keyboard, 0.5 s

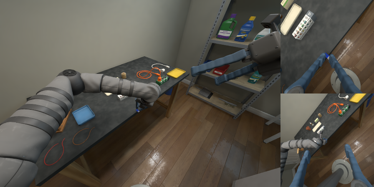R 237 181 302, -46 73 50, 89 41 22, 124. L -4 529 465, -23 89 40, 90 35 -27, 13. Camera 1435, 0 65 76, 100 0 0

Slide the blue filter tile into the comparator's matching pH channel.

L> d16 f7 s9 i12 e12 j12
